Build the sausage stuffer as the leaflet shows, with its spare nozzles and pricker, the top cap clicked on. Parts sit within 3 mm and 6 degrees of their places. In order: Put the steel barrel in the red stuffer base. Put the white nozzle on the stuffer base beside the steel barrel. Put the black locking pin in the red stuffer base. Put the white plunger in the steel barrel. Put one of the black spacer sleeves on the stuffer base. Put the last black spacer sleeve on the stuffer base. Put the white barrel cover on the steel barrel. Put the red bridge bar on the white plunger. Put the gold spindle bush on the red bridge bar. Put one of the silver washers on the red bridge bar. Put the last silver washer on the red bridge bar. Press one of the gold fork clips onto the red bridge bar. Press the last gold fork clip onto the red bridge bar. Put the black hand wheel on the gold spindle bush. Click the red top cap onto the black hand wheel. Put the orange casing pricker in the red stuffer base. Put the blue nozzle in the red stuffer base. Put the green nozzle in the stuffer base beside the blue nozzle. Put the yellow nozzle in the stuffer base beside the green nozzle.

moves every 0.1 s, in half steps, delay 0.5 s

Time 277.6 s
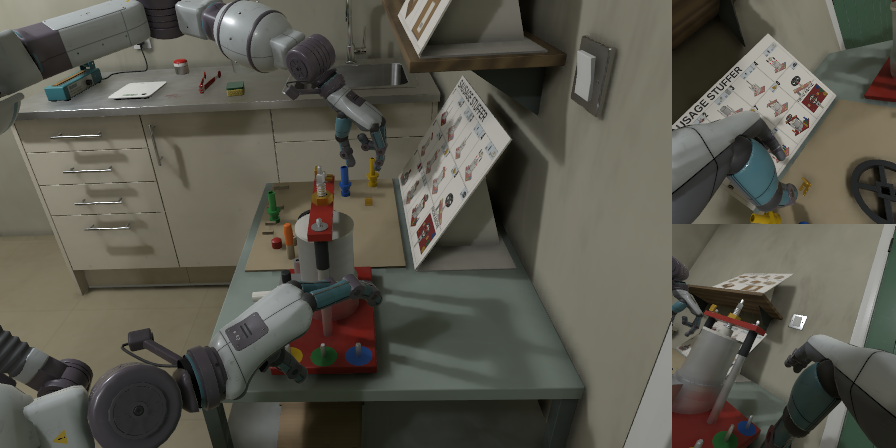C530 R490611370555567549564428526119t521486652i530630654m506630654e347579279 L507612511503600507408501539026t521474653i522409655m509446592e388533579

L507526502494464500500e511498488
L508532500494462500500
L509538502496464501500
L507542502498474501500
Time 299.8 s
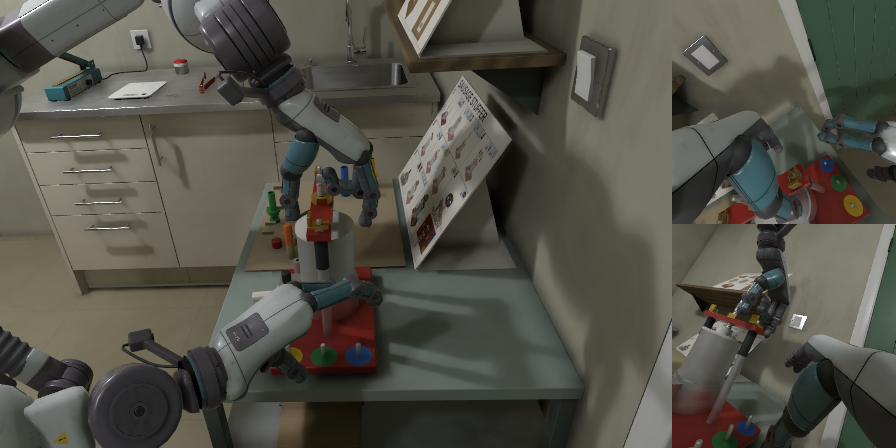C530 R490611370555567549564428526119t521486652i530630654m506630654e347579279 L491581405488599501401488502060t521497653i521387655m508445593e416503505

L487542602e476510587
L484556599501498498500e477516582
L483560595501496496500
L482564593501494496500
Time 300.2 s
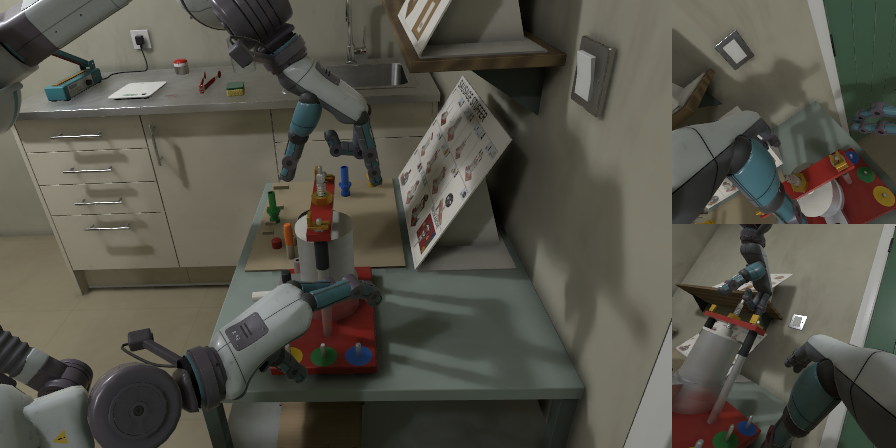C530 R490611370555567549564428526119t521486652i530630654m506630654e347579279 L492577426489599502401489500081t521511653i521373654m508445593e411500522

L484564593501496496500
L484566593499496496500e476558587
L481568591499496496500e472562588
L481570591499496496500e469554578
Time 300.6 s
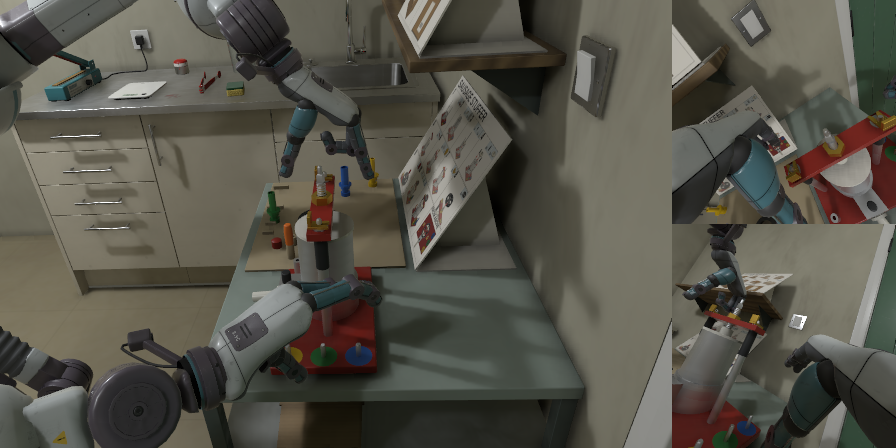C530 R490611370555567549564428526119t521486652i530630654m506630654e347579279 L489588446492600502400492497083t521513652i521373654m508445593e406503540

L483566591500496494500e465544571
L483570589e464546567
L482570587499498496500e461544564
L484564580e461538558
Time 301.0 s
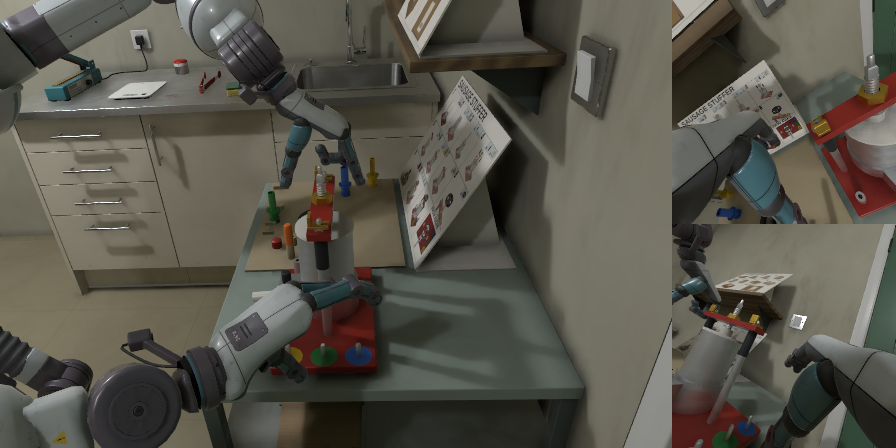C530 R490611370555567549564428526119t521486652i530630654m506630654e347579278 L485601465496600502400496494083t521513652i521373654m508445593e401513557

L486558565499498498500e469550549
L491548540499498498500e481556535
L495542518e493546519
L501522504e501522504
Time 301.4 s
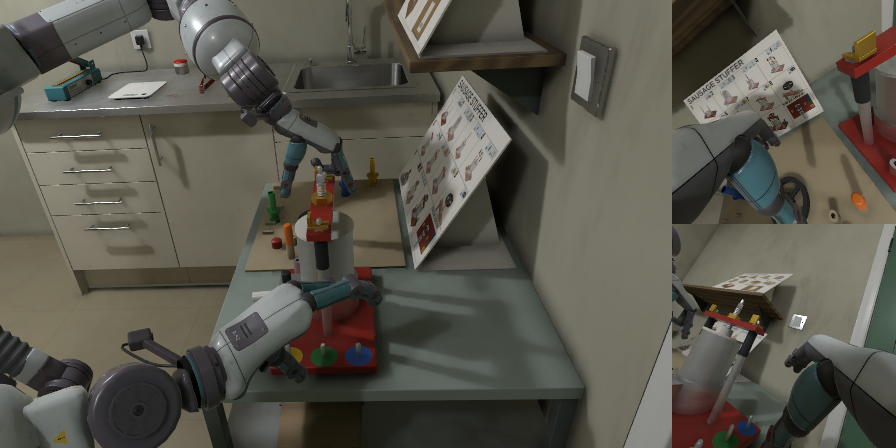C530 R490611370555567549564428526119t521486652i530630654m506630654e347579279 L481615483499600501400499492083t521513652i521373654m508445593e394522571

Le502506499
hold
hold
L498500501
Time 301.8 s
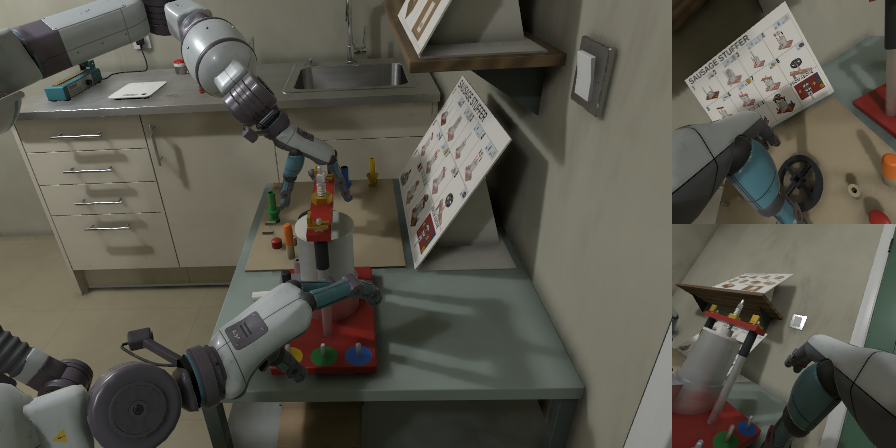C530 R490611370555567549564428527119t521486652i530630654m506630654e347579279 L479625493500600500400500491083t521513652i521373654m508445593e389532579

hold
hold
hold
hold
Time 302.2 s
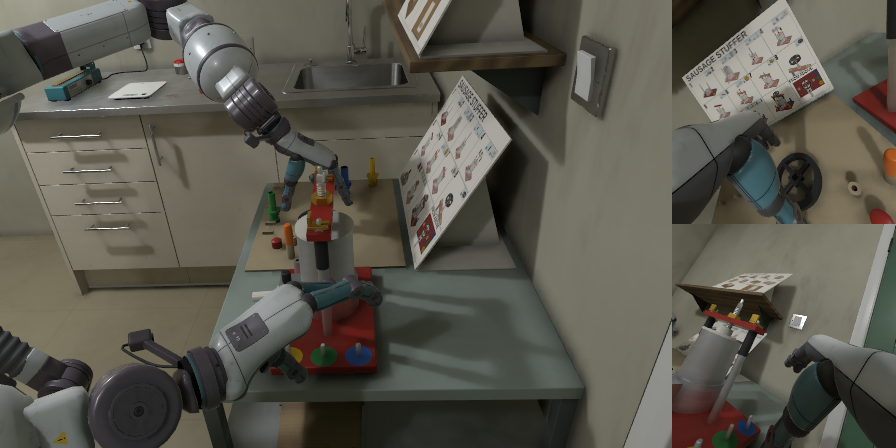C530 R490611370555567549564428526119t521486652i530630654m506630654e347579279 L479626493500600500400500491083t521513652i521373654m508445593e389533579

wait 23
L499524498500498500500t500496501i500501500
L499546496t500491501i500504501e512518492
L499552498t500488501i500507501e512518492
L502534499t500488501i500507500
L500514500t500490500i500506499
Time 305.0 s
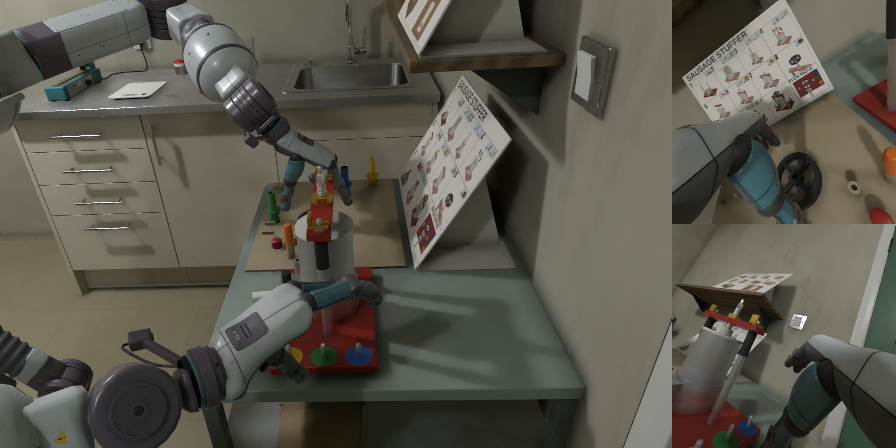C530 R490611370555567549564428526119t521486652i530630654m506630654e347579279 L479626493500600500400500491083t521513652i521373654m508445593e389533579

Lt500495500i500504498
Lt500501500i500498499
L500500500t500493500i500503501m500500499
L500502500501500502500t501483500i501513502m500501496
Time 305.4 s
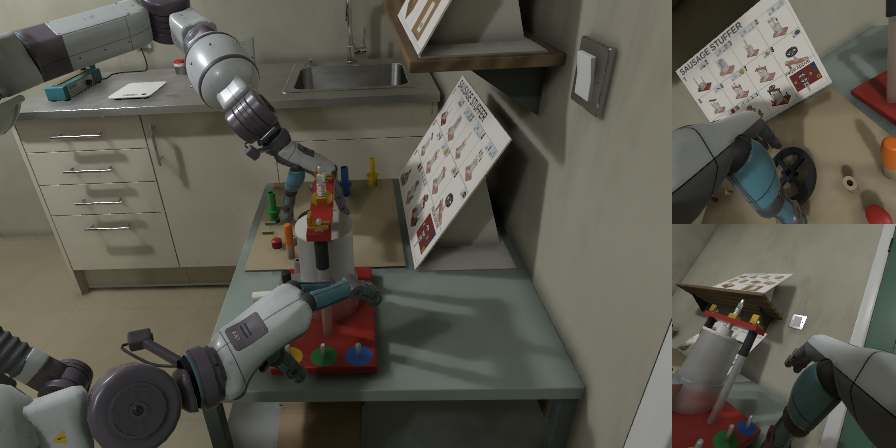C530 R490611370555567549564428526119t521486652i530630654m506630654e347579279 L479634492500600500400500490068t521502653i521383656m508445593e391536577

Lt501472499i502524501
Lt501475499m500500496
Li502524500m500500496
Lm500500496
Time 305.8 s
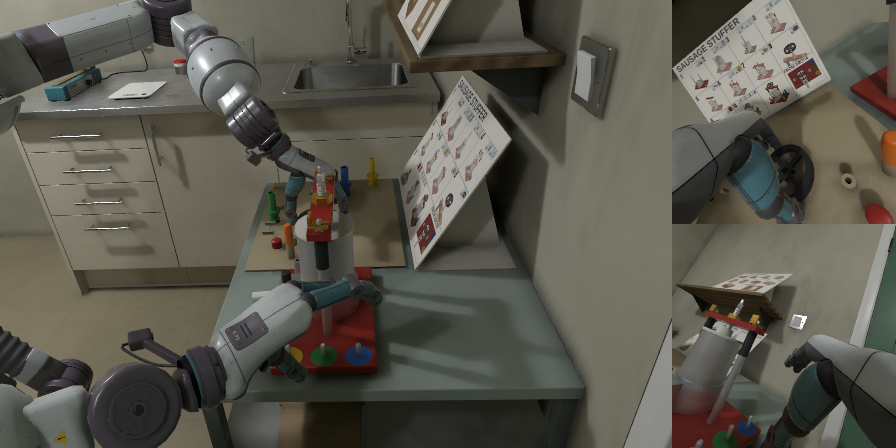C530 R490611370555567549564428526119t521486652i530630654m506630654e347579279 L479635492500600500400500490063t521498653i521385655m508445593e391536577

Lm500500496
L500488500m500500496
L500466500
L502434499m500500496e487468506
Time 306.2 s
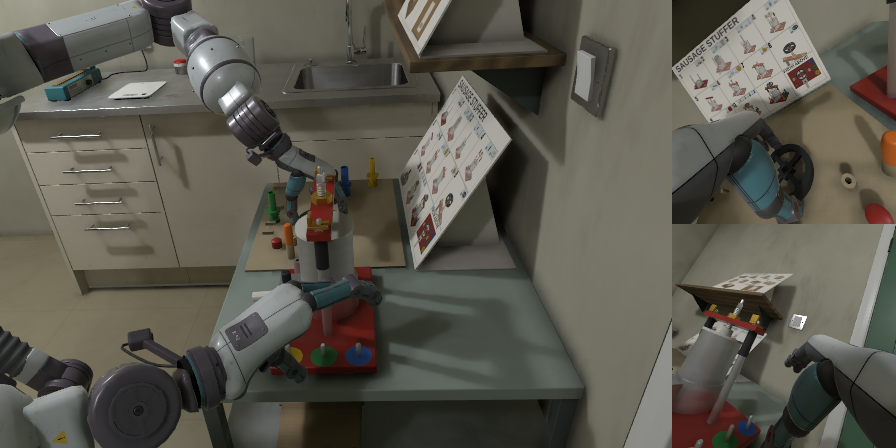C530 R490611370555567549564428526119t521486652i530630654m506630654e347579279 L479635492500600501400500490057t521494653i522386655m508446588e391536577

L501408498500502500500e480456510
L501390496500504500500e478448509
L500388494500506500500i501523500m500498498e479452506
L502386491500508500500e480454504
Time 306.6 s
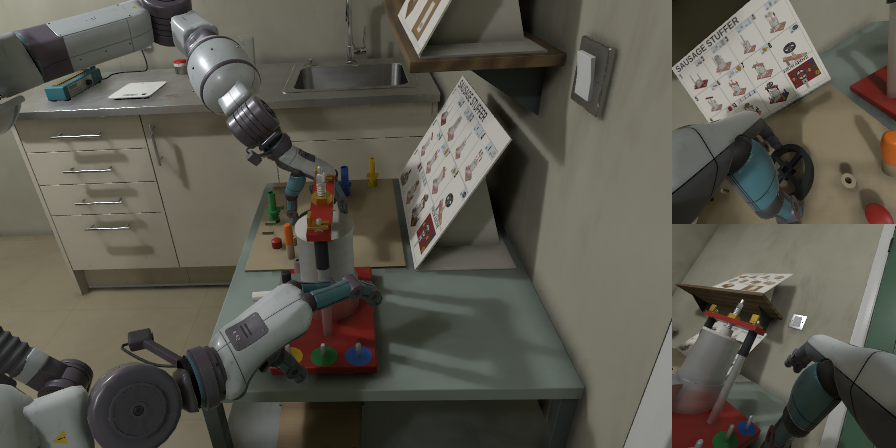C530 R490611370555567549564428526119t521486652i530630654m506630654e347579279 L479634492499600501400500490057t521494653i522387655m508446583e391535578

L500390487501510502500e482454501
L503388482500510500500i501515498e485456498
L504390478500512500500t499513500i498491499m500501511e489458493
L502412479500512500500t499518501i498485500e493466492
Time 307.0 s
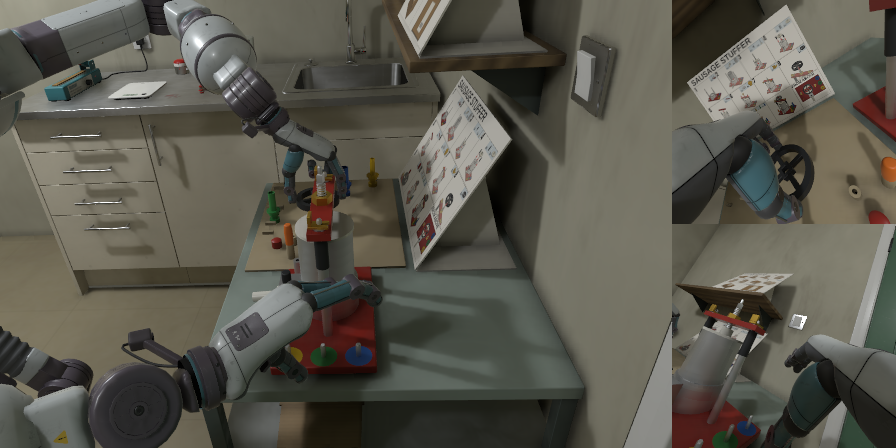C530 R490611370555567549564428526119t521486652i530630654m506630654e347579279 L479615492500600500400500492057t521494653i522387655m508446580e387526579

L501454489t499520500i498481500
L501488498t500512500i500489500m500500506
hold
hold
